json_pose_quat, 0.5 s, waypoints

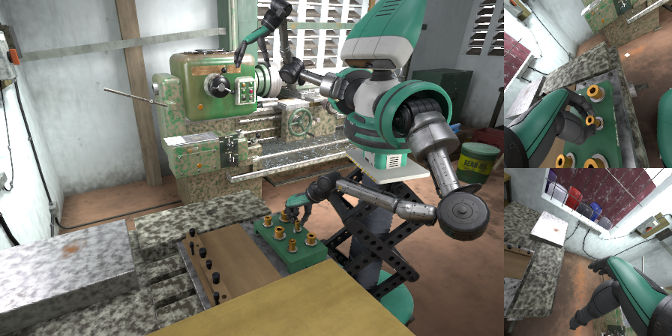R 456 -202 586, 0 0 -100, 100 0 0, 96, tips 15 -12 123, 21 106 124, 4 106 125, -13 107 122, -28 104 102. L 334 135 92, 0 0 -100, -71 71 0, 13, tips 15 -32 124, 24 -60 125, 6 -61 125, -11 -42 56, -22 -42 51. Base. Camera 581 959 683, -9 -90 -42, -99 10 -1
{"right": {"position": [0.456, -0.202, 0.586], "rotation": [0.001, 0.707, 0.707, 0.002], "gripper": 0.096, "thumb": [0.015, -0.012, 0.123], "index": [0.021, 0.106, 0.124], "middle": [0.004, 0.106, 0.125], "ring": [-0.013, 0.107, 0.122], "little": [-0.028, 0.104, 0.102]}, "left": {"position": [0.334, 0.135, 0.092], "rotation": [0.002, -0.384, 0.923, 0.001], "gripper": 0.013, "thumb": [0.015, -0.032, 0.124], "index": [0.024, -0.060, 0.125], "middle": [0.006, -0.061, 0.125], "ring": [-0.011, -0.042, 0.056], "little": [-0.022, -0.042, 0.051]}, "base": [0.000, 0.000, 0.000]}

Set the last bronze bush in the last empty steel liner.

{"left": {"position": [0.334, 0.135, 0.081], "gripper": 0.000, "thumb": [0.017, -0.049, 0.119], "index": [0.022, -0.052, 0.123], "middle": [0.006, -0.053, 0.122], "ring": [-0.010, -0.042, 0.056], "little": [-0.021, -0.041, 0.051]}}
